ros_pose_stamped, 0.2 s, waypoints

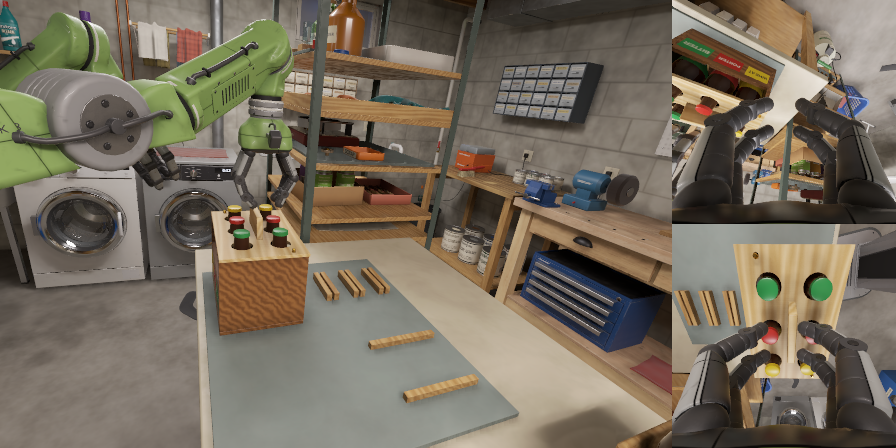R 492 19 236, 1 0 -100, -98 18 -1, 32, tips 18 -25 147, 18 23 147, -18 23 147, -18 -25 147. L 341 190 240, 44 0 -90, -21 97 -10, 23, tips 19 20 146, 18 -20 147, -18 -20 146, -18 20 146. Base. Camera 242 -576 431, 55 76 -34, 83 -55 11
right_pose: {position: {x: 0.4921, y: 0.0191, z: 0.2363}, orientation: {x: -0.642, y: 0.767, z: -0.003, w: 0.006}}
right_gripper: {position: 0.0319}
right_thumb: {thumb_x: 0.0183, thumb_y: -0.0247, thumb_z: 0.1466}
right_index: {index_x: 0.0184, index_y: 0.0232, index_z: 0.1468}
right_middle: {middle_x: -0.0184, middle_y: 0.0231, middle_z: 0.1470}
right_ring: {ring_x: -0.0184, ring_y: -0.0248, ring_z: 0.1465}
left_pose: {position: {x: 0.3406, y: 0.1895, z: 0.2400}, orientation: {x: -0.116, y: 0.967, z: -0.027, w: 0.224}}
left_gripper: {position: 0.0230}
left_thumb: {thumb_x: 0.0186, thumb_y: 0.0195, thumb_z: 0.1462}
left_index: {index_x: 0.0184, index_y: -0.0195, index_z: 0.1466}
left_middle: {middle_x: -0.0184, middle_y: -0.0195, middle_z: 0.1463}
left_ring: {ring_x: -0.0184, ring_y: 0.0197, ring_z: 0.1465}
base: {forward: 0.0000, left: 0.0000, turn_left: 0.000}

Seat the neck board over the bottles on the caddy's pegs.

right_pose: {position: {x: 0.5145, y: -0.0196, z: 0.2463}, orientation: {x: -0.640, y: 0.769, z: -0.002, w: -0.004}}
right_gripper: {position: 0.0638}
right_thumb: {thumb_x: 0.0183, thumb_y: -0.0427, thumb_z: 0.1467}
right_index: {index_x: 0.0184, index_y: 0.0422, index_z: 0.1468}
right_middle: {middle_x: -0.0184, middle_y: 0.0421, middle_z: 0.1470}
right_ring: {ring_x: -0.0184, ring_y: -0.0438, ring_z: 0.1465}
left_pose: {position: {x: 0.3410, y: 0.1887, z: 0.2400}, orientation: {x: -0.117, y: 0.968, z: -0.024, w: 0.219}}
left_gripper: {position: 0.0232}
left_thumb: {thumb_x: 0.0187, thumb_y: 0.0200, thumb_z: 0.1462}
left_index: {index_x: 0.0184, index_y: -0.0193, index_z: 0.1465}
left_middle: {middle_x: -0.0184, middle_y: -0.0197, middle_z: 0.1463}
left_ring: {ring_x: -0.0184, ring_y: 0.0198, ring_z: 0.1464}
base: {forward: -0.0003, left: 0.0004, turn_left: 0.000}
